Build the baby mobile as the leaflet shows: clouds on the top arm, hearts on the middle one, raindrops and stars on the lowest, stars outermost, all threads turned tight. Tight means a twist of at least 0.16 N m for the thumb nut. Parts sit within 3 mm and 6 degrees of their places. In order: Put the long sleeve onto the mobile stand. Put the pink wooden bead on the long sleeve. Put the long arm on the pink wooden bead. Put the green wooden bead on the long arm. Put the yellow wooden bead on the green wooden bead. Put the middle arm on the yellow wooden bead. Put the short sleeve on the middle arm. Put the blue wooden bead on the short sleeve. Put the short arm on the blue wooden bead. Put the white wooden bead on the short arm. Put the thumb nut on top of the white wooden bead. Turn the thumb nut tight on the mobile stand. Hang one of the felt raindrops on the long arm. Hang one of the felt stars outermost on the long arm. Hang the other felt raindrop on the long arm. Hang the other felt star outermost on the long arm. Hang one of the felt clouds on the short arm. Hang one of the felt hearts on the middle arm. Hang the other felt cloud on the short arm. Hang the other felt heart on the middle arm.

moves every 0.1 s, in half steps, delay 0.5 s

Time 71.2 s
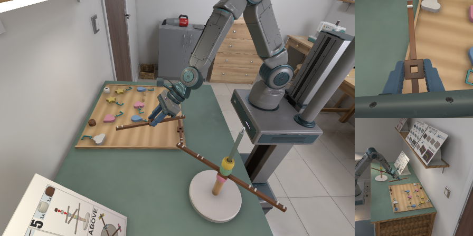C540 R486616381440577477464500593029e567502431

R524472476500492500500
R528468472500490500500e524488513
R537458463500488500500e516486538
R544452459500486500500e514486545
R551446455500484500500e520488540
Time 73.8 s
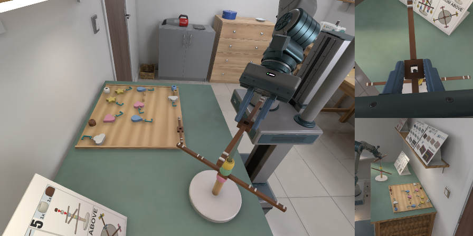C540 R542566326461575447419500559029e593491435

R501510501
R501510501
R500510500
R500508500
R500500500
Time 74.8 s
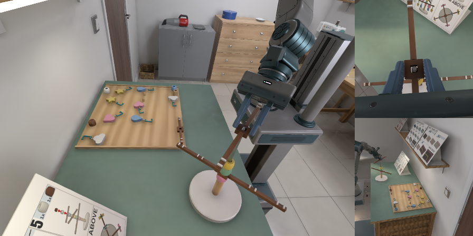C540 R542571326460574446419500559029e593491433

hold
R499500501
R497500503
R497502503
R500502500
R501502501
R500502503
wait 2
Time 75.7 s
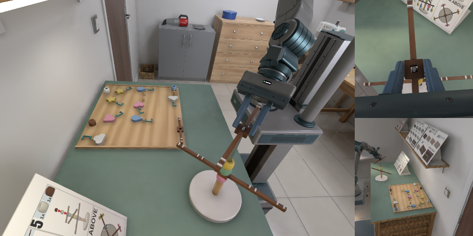C540 R542571326461575446419500559029e593491433

R501502501
R500502500
R500502500
R500504500
R500504500
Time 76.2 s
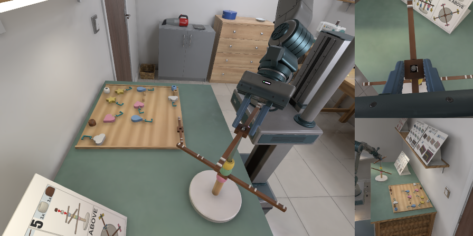C540 R542571327460574446419500559029e593491433

hold
hold
R500502500
R500516500
R500534500
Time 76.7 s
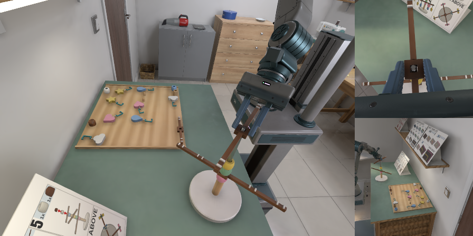C540 R542572327460575446419500559029e593491433

R500560500
R500578500
R499582501
R499576501
R500560500
R500542500
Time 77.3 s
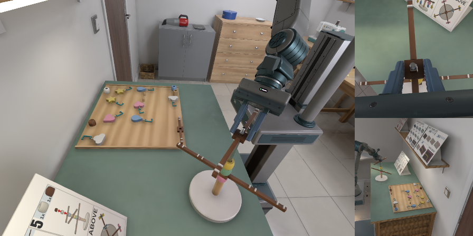C540 R542580327460575446419500559029e591492430

R500520500499500499500
R500508500499500499513
hold
hold
hold
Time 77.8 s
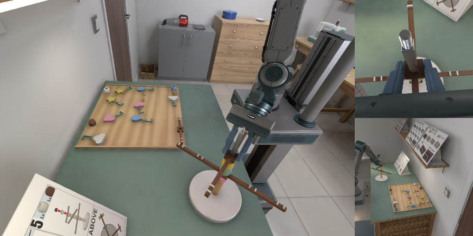C540 R542598326460575446419500559029e586495420

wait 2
R506486508
R510472518
R516458530500502500500
R514454540501506499500
R499476547501516493500
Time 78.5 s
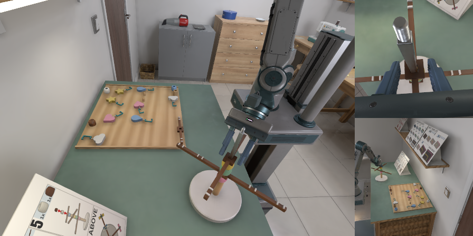C540 R542599326461575446419500559042e585495420

R477504557501528490496
R456526578501544484500
R445534600501558482500
R441538616500566483500
R441540622501568484500
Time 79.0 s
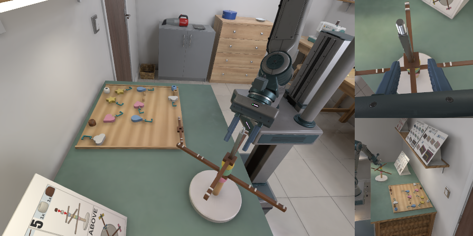C540 R544590335459576449423502564042e598490427

R446540624501568487500
R450540629500566489497
R455540630501566490500
R459540631504564490500
R465538631503564492500
